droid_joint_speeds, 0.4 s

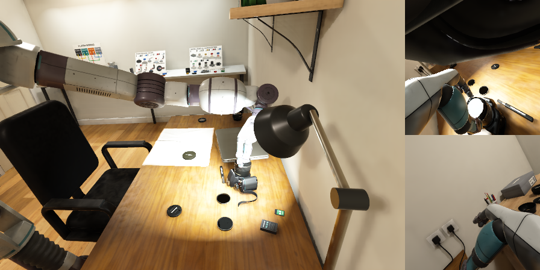R joints -16 15 37 118 50 -18 49, 460 -578 916, 88 32 -35, 39 -90 17, 119, tips 21 -14 152, 30 130 154, 6 130 155. L joints 79 19 -52 38 89 -105 -109, 781 202 864, -12 -1 -99, 58 81 -8, 41, tips 21 -16 154, 21 -100 154, 9 -54 93. Torso joints 522. Base. Camera 571 -462 1348, 7 88 -47, 99 -13 -9

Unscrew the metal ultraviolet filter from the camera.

[0.00, 0.00, 0.00, 0.00, 0.00, 0.00, 0.00, 0.00, 0.000, 0.000, 0.000, 0.000, 0.000, 0.000, 0.000, 0.000, 0.000, -0.02, 0.02, 0.01, 0.05, 0.01, 0.01, 0.04, 0.71, 0.000, -0.012, 0.000, 0.000, 0.012, 0.000, 0.000, 0.000, 0.000, 0.000, 0.000, 0.000, 0.000]
